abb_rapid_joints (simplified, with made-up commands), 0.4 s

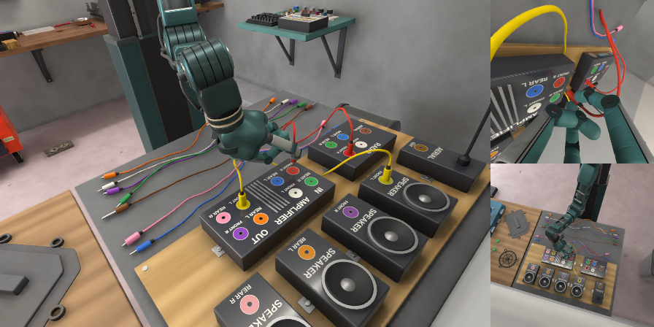R joints 23 15 90 11 -104 -90, 488 -24 99, 29 72 -63, 19 60 78, 19, tips 0 29 107, 11 6 151, -10 6 151. Torso joints 747. Base. Camera 791 -368 436, -63 48 -61, 65 76 -8
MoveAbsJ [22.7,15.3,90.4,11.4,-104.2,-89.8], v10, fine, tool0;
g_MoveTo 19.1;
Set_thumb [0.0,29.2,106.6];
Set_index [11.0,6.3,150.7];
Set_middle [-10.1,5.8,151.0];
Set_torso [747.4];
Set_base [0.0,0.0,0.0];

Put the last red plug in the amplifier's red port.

MoveAbsJ [23.1,15.7,86.9,11.8,-102.0,-91.1], v40, fine, tool0;
g_MoveTo 4.1;
Set_thumb [0.0,29.1,105.9];
Set_index [-2.5,-1.2,142.3];
Set_middle [3.0,-1.2,143.0];
Set_base [-0.1,0.0,0.0];
